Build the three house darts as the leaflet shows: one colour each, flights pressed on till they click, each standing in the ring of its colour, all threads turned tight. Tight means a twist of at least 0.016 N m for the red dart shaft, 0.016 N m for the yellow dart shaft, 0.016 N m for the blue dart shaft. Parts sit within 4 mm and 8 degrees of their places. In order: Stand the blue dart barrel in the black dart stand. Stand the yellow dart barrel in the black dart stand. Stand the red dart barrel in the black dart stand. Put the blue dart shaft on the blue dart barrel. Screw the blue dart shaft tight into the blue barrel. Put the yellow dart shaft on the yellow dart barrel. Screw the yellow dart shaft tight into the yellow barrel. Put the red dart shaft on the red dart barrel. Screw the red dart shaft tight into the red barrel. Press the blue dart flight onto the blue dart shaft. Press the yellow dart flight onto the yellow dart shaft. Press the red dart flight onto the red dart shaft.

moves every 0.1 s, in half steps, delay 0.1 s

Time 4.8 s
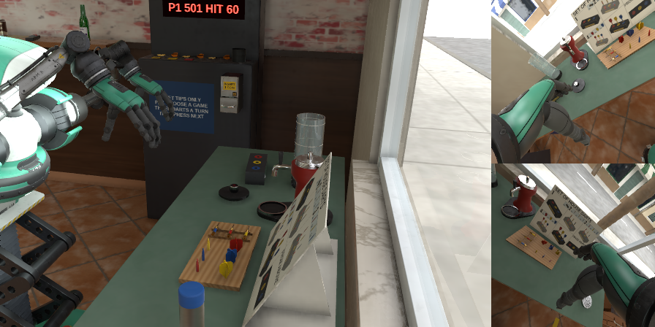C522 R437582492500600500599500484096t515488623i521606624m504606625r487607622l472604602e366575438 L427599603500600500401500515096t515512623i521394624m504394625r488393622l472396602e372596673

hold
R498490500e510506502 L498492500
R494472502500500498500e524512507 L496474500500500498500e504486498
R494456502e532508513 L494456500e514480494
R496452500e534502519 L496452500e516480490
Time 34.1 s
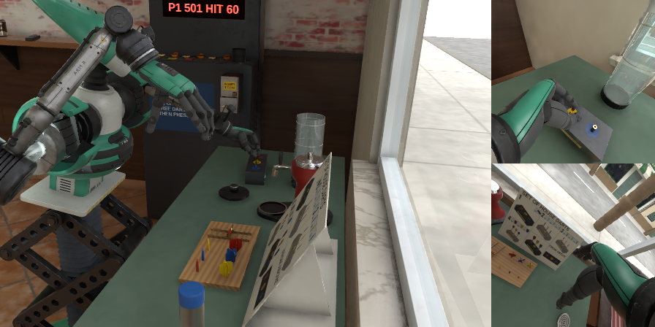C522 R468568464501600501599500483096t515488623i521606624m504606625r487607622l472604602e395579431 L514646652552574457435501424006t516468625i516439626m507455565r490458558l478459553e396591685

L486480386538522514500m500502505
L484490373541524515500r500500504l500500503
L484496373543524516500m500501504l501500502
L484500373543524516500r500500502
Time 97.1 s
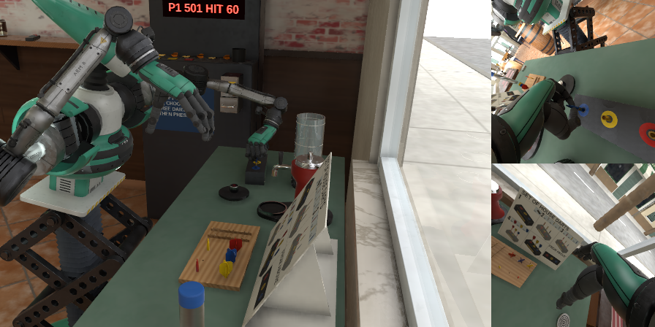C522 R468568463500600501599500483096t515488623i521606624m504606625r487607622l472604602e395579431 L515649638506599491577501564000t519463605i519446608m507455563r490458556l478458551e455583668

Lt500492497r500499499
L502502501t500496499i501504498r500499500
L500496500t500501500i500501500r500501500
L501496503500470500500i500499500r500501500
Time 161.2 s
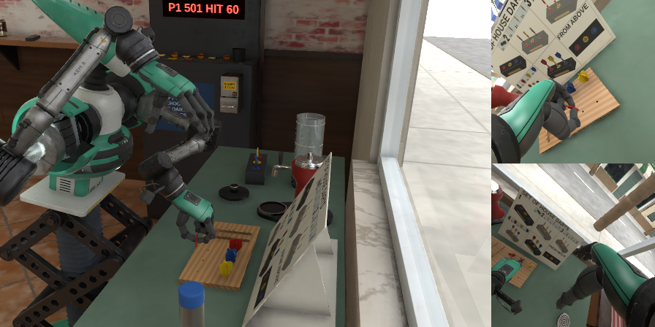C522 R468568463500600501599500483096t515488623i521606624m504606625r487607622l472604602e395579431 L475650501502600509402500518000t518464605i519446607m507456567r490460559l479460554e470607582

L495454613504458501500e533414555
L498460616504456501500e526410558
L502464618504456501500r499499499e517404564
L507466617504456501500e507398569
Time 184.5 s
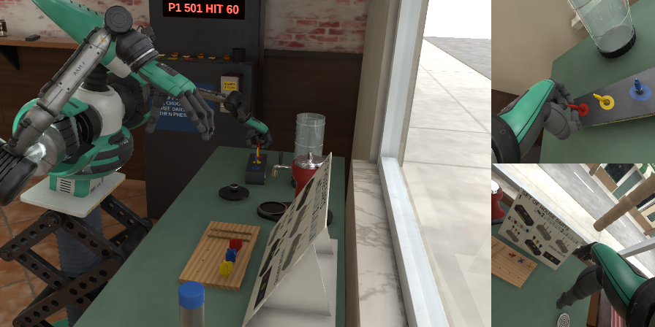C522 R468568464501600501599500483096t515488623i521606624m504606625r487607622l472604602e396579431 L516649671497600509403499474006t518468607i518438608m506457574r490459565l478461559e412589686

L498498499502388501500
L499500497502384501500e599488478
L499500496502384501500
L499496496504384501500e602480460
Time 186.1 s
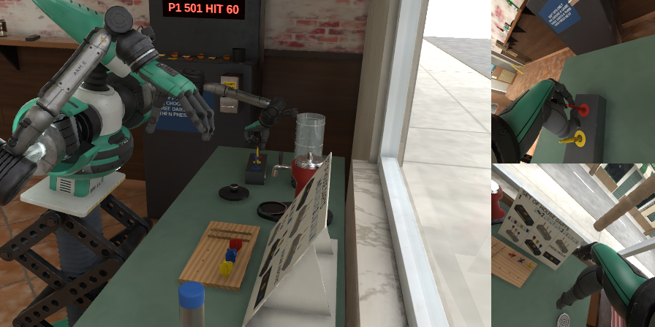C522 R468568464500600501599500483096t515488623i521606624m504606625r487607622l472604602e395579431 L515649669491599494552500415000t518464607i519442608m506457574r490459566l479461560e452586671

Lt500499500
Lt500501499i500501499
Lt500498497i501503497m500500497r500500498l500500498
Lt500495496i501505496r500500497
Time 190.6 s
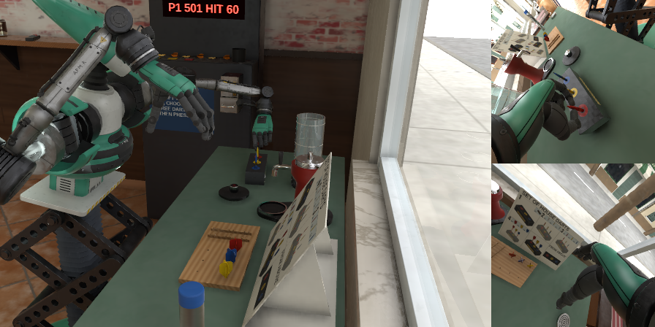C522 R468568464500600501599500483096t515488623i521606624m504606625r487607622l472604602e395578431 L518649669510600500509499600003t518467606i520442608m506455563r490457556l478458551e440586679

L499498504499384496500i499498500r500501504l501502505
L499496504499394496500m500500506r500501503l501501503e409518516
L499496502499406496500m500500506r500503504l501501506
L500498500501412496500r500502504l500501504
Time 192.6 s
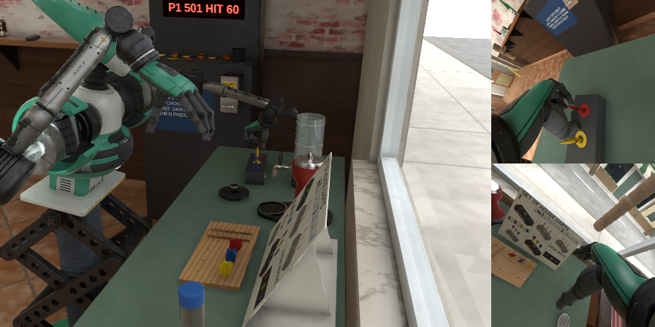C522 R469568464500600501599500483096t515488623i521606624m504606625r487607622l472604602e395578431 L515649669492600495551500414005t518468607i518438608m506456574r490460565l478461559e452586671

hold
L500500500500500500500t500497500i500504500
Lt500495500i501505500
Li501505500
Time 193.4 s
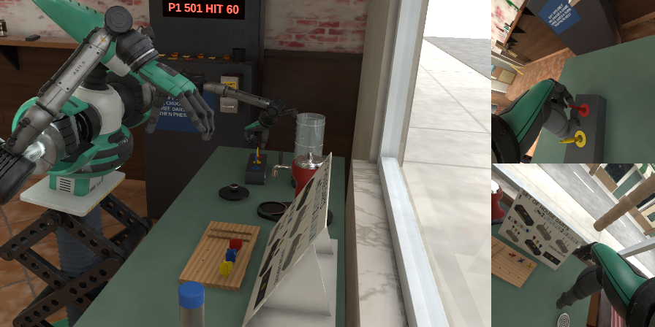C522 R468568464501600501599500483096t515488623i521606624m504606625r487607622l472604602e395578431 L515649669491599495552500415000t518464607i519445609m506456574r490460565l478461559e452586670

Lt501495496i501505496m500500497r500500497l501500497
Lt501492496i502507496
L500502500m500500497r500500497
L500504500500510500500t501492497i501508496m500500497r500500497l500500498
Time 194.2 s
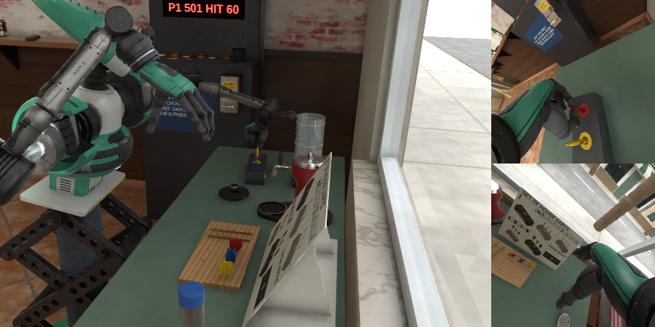C522 R468568463500600501599500483096t515488623i521606624m504606625r487607622l472604602e395578431 L515649670490599498518500402000t517463605i519447607m507456568r490461560l479460555e446586675

L501504503500618500500t501492496m500500497r500499498l500499498
L502504501498618499500
L500504500498618499500m500499498r500499498l500499498
L500504500500614500500e409514516
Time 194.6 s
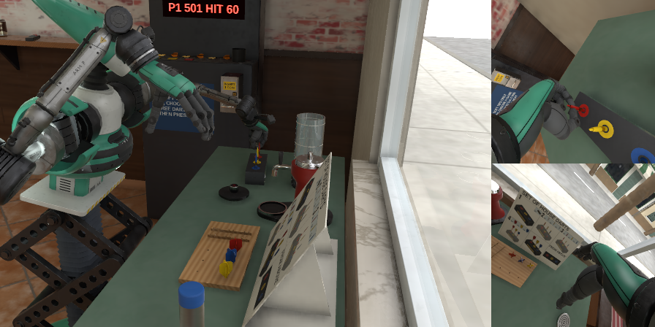C522 R468568464500600501599500483096t515488623i521606624m504606625r487607622l472604602e395578431 L516649671491599506437499423000t517463605i519447607m507456565r490459558l479459552e427588684

L500504500500606500500
L501504498498598499500m500499499r499498499
Re501498498 L501504498498592499500e470506502
L499504497498586499500
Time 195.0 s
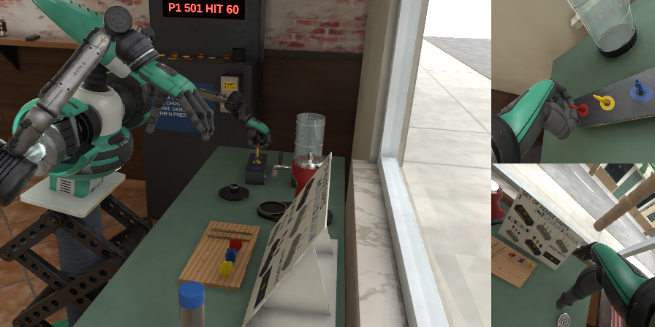C522 R468568464501600501599500483096t515488623i521606624m504606625r487607622l472604602e396579431 L517650671498599511400499491000t517463605i519447607m507455563r490458556l478458551e412589686

L499504497498584499500
L498504499498586499500
L499504497499588502500
L499504497499592502500
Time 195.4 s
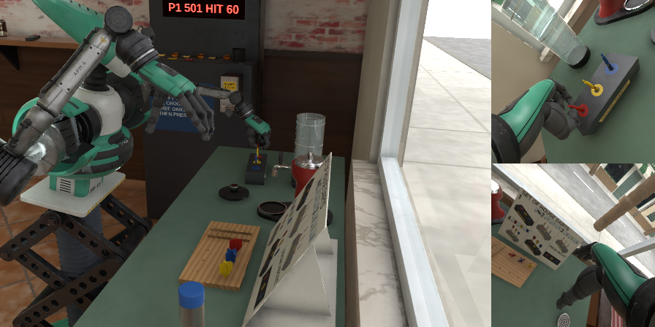C522 R468568464500600501599500483096t515488623i521606624m504606625r487607622l472604602e396579431 L518649670505599509415500553000t517463605i519447607m507454563r490457556l478458551e413590686

L499504497497602501500
L498504499497612501500e602482477
L498504499497616501500
L498504499499618502500
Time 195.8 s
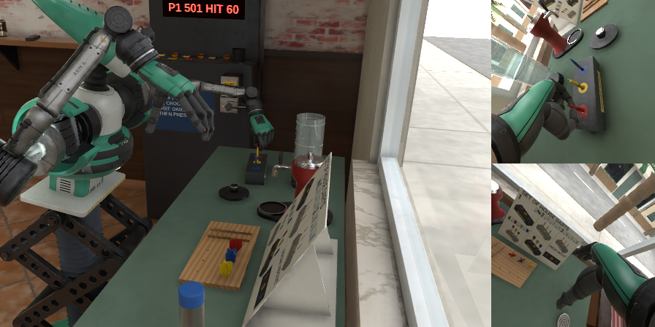C522 R468568463501600501599500483096t515488623i521606624m504606625r487607622l472604602e395579431 L518649669510599503474500597000t517463605i519446607m507454563r490457556l478458551e430588683

L497504497499616502500e614494437
L496504499499616502500
L496504499499616502500
L496504499499602502500
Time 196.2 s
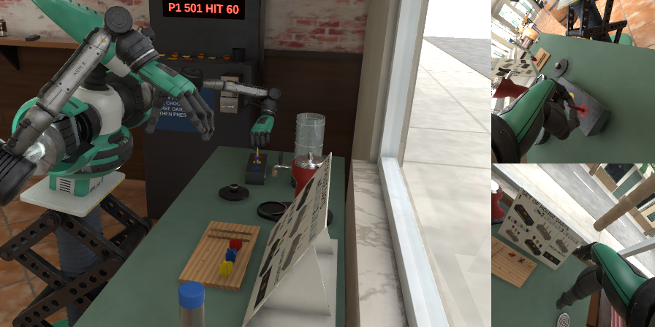C522 R468568463501600501599500483096t515488623i521606624m504606625r487607622l472604602e395579431 L518649668510599495548499588000t517463605i519447607m507454563r490457556l478458551e453586670

L497504501501558503500
L499504502501520503500
hold
hold
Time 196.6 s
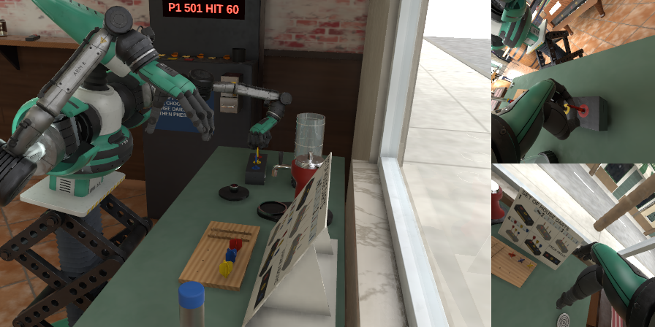C522 R468568463501600501599500483096t515488623i521606624m504606625r487607622l472604602e395579431 L517649668505599490589500546000t517463605i519447607m507454563r490457556l478458551e460587663

L499500502t501495498i501506497
L499496502502490501500t500499499i500502499
L501496503503450499500t500501500i500499500e481492523
L504496501501408498500t500502500i500498500
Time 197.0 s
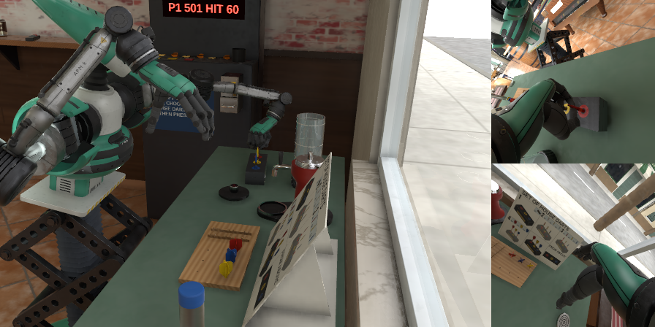C522 R469568464500600501599500483096t515488623i521606624m504606625r487607622l472604602e395579431 L517649668505599491585500552000t517464605i519447607m507454563r490457556l478458551e460587663

L501496503501388498500t500502500i500497500
L499498504501384498500t500503501i500497500
L499498504499384497500t500504500i499496500m500500501
L501496504499384497500
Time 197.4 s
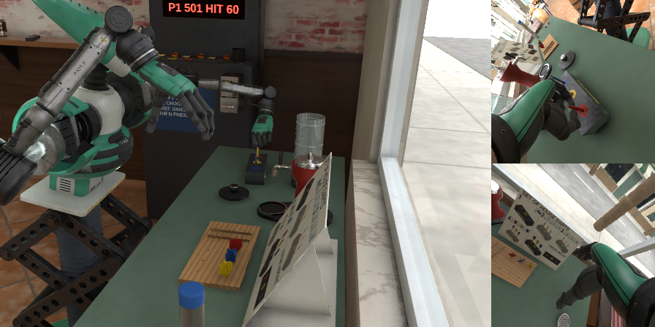C522 R468568464500600501599500483096t515488623i521606624m504606625r487607622l472604602e395579431 L518649669510600499520499598003t517467606i519443607m507454563r490457556l478458551e446586675

L501496503499384497500t500501500i499496500m500501504r500501502l500501501
L499496502499384496500t501499500m500502507r500502506l501502505
L497498501499394496500m500502508r500501504l500502504e407518517
Re497498501 L497496501499404496500t500499500m500500506r500501507l501502506
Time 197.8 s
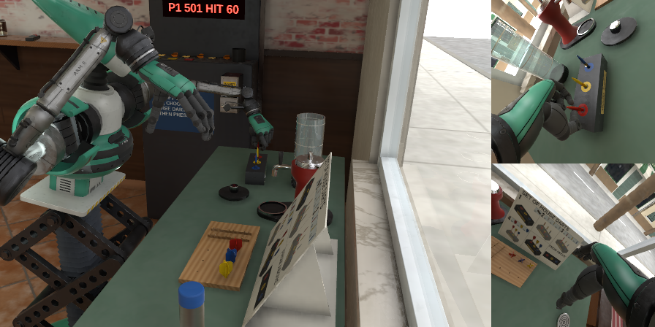C522 R468568464500600501599500483096t515488623i521606624m504606625r487607622l472604602e395579431 L518649670508600506447499585006t517469606i518439607m507456567r490459558l478459552e422588685

L499498502501412496500t500500501m500500502e450508503
L499496502501416496500m500500502r500501505l501500504
L497500501501416498500r500500502l500500502
L498496499501414498500m500500502
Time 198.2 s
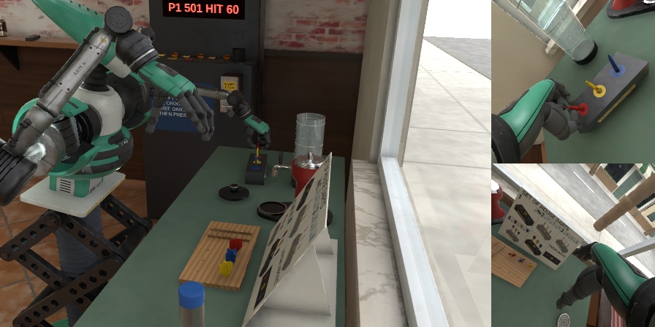C522 R468568464500600501599500483096t515488623i521606624m504606625r487607622l472604602e396579431 L517649671502599510403499525005t518468606i518438607m507457573r490460565l479461559e411590686

L498498499501412498500
L498498499501408498500
L498498499502396501500
L498498499502388501500
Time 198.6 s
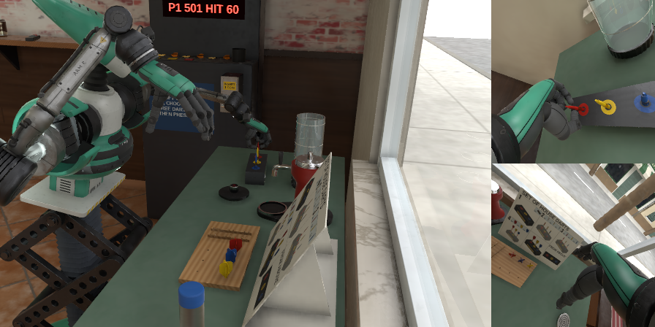C522 R468568464501600501599500483096t515488623i521606624m504606625r487607622l472604602e396579431 L516649671497600509405500467005t518468607i518438607m507457574r490460566l478461560e414589686

L499500497502384501500e599490478
L499500497504384501500e605482470
L497498497503384503500
L497498497503384503500
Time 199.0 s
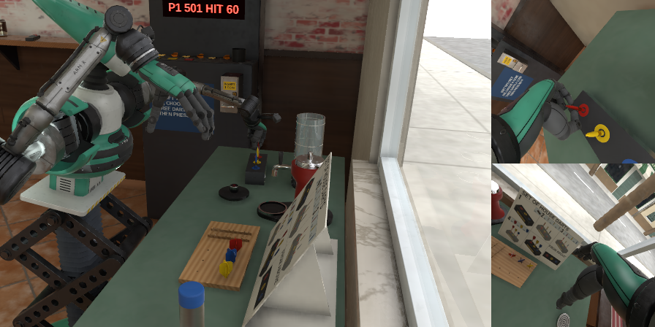C522 R468567464501600501599500483096t515488623i521606624m504606625r487607622l472604602e395578431 L515649670492600503463499407005t518468607i518438607m507457574r490460566l478461560e433587681

L500500494501384503500
L500498494501396503500e569500455
L499498496501438503500
hold
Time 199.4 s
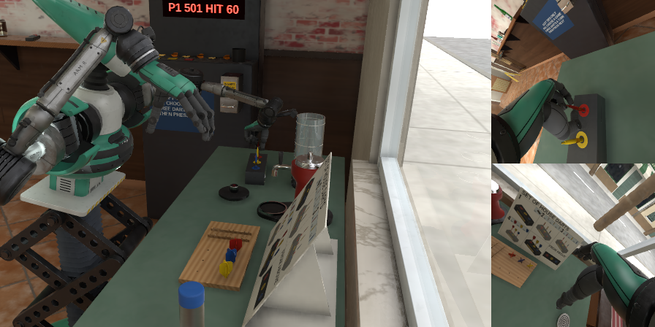C522 R469568464500600501599500483096t515488623i521606624m504606625r487607622l472604602e395578431 L515649669492600495549500413005t518468607i518438607m507457574r490460566l478461560e450586672

L498498499499498502500
hold
Lt500497500i500503501
Lt500495500i501504501
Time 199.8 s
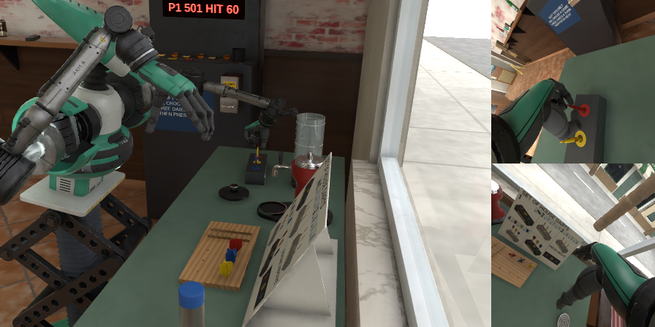C522 R468568464501600501599500483096t515488623i521606624m504606625r487607622l472604602e395578431 L515648669491599495552500415005t518468607i518438607m507457574r490460566l478461560e452586670

Li501505500
Li501506500
Li500505500
Lt500502500i500501500
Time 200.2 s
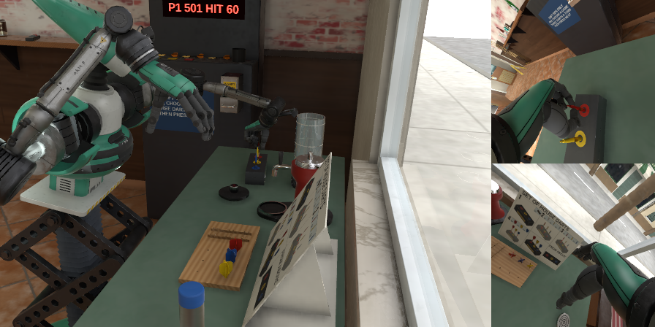C522 R468568464501600501599500483096t515488623i521606624m504606625r487607622l472604602e395578431 L515648669491599495552500415000t518464607i519444608m507457574r490460566l478461560e452586670

Lt500499497i500503497m500500499r500500499l501500499
Lt501494495i501506495m500500497r500500497l501500497
Lt501491495i502508495
L498502499m500500497r500500497l501500497
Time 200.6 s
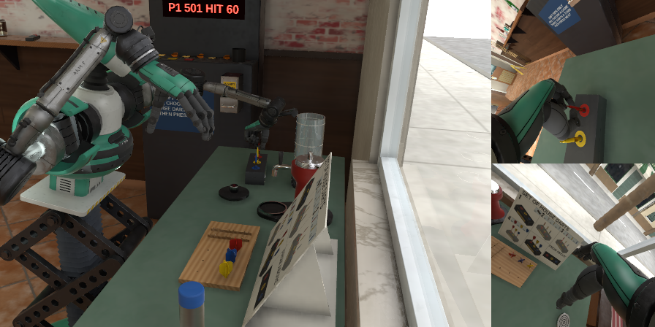C522 R468568464500600501599500483096t515488623i521606624m504606625r487607622l472604602e395578431 L515649669491599495552500415000t518464605i519446607m507456572r490460564l479461558e452586670

L500504500500510500500t501491496i501508496m500500497r500500497l501499497
L499504502498552499500m500500497
L499504504498594499500m500500497r500500497l500500498
L499504504500612500500i502509496m500500497r500499497l500500498
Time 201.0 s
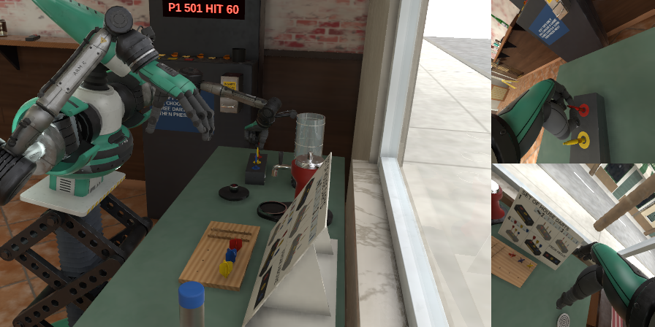C522 R468568463500600501599500483096t515488623i521606624m504606625r487607622l472604602e395578431 L515649669490599497528500404000t517463605i519446607m507456569r490460561l479460555e450586672

L501504503500616500500
L501504503498618499500m500500497r500499498l500499498
L502504501498618499500
L502504501500616500500
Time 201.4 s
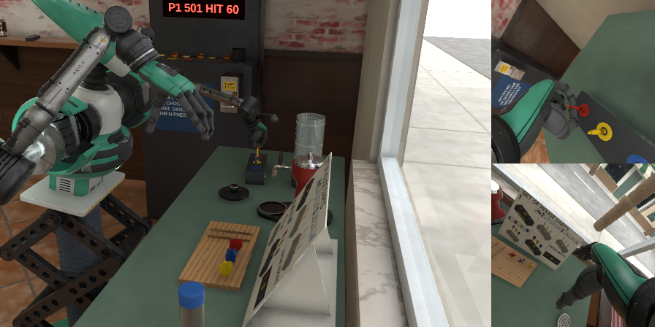C522 R468568464500600501599500483096t515488623i521606624m504606625r487607622l472604602e395578431 L515649671491599504455500411000t517463605i522446607m507456566r490459558l479460553e431587682

L501504498500614500500i499509495m500499498r500499499l500499499e412512515
L501506498500606500500
Re503502499 L501506498498598499500e450512503
L501506498498592499500t502491496r499499499
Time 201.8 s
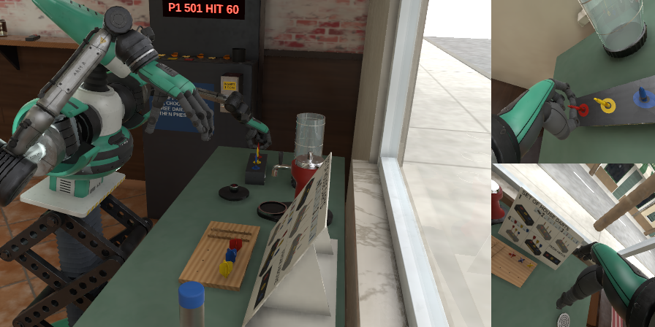C522 R468568464501600501599500483096t515488623i521606624m504606625r487607622l472604602e396579431 L517649671498599511402500482000t517463605i523446607m507455563r490458557l478459551e414589686

L501504498498586499500
L499506497499584502500
L499506497499586502500
L499506497497588501500
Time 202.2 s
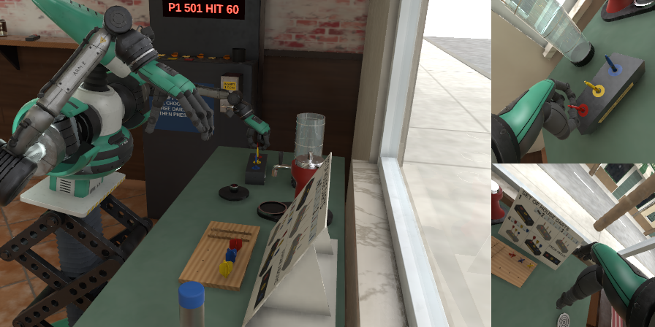C522 R468568464501600501599500483096t515488623i521606624m504606625r487607622l472604602e396579431 L517649671504599510408500538000t518463605i523446608m507455563r490457556l478459551e412590686

L499506497497592501500t502491496i498510494
L499506497499604502500
L499506497499612502500e602482477
L498506499497616501500
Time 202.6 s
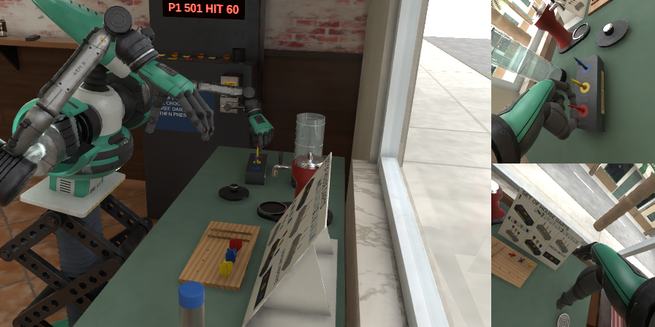C522 R468568463501600501599500483096t515488623i521606624m504606625r487607622l472604602e396579431 L518649669510599504464499593000t519463605i523446608m507455563r490457556l478459551e424589684

L498504499497618501500e617482447
L497506497499616502500t502492496i498510493
L498506499499616502500
L496506499499616502500
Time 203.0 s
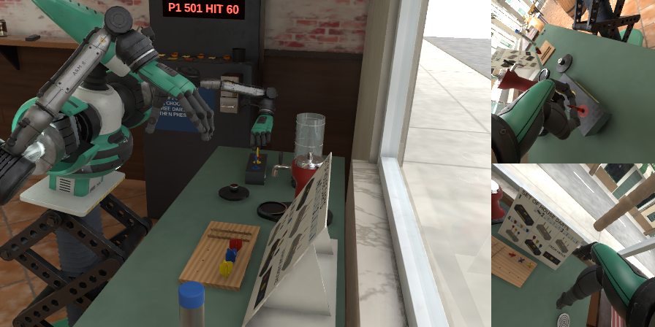C522 R468568463500600501599500483096t515488623i521606624m504606625r487607622l472604602e395578431 L517649668510599495548499588000t518463605i521446608m507455563r490457556l478459551e447586674

L497504497501602503500e563498444
L499504497501560503500t502492497i502509495
hold
L499504502
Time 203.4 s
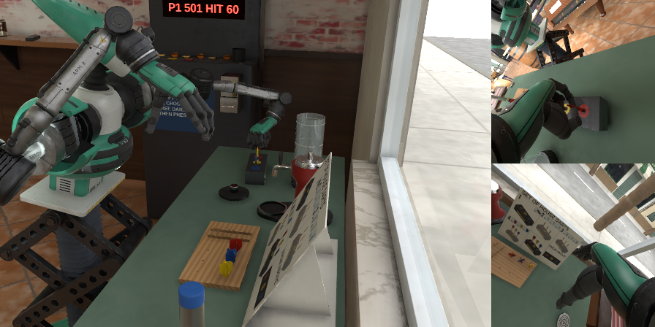C522 R468568463501600501599500483096t515488623i521606624m504606625r487607622l472604602e395578431 L517649668506599490588499547000t521463605i520446608m507455563r490457556l478459551e460586663

Lt500491497i497511492
Lt500494498i495508495
L500500500t501498499i498503498
L500494500500492500500t502501500i504500500
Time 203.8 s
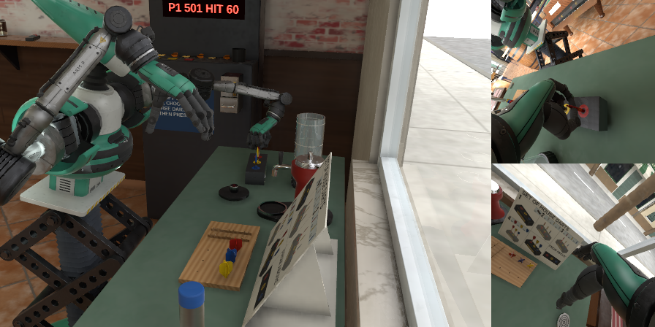C522 R468568464501600501599500483096t515488623i521606624m504606625r487607622l472604602e395578431 L517649668505599491589500546000t519463605i519446608m507455563r490457556l478459551e461586663

L501494503500452500500t502502500i506499500
L501498503500408500500t501502500i504498500
L501500504501388498500t501503500i502498500e421496565
L501498504501384498500t499504500i500494500m500501503r500501502l500501501
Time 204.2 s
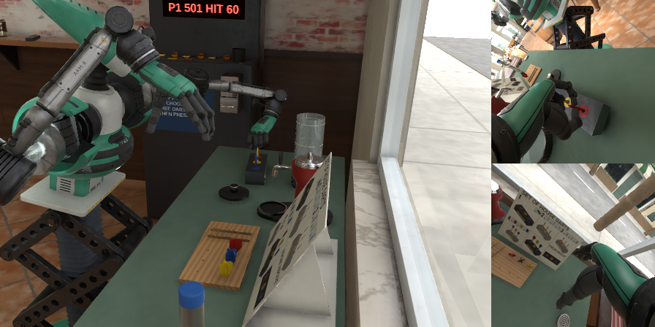C522 R469568463500600501599500483096t515488623i521606624m504606625r487607622l472604602e395578431 L517649668508599494559500581001t521466605i526445608m507455563r490457556l478459551e455586668

L501496503501384498500t498503500i496494500m500501507r500501504l500501503
L501496503501384498500t497500501i495495500m499501508r501503505l501503504
L499498502499382497500i495498500m499500506r500501506l501501505
L499498502499384496500i496500500m500500505
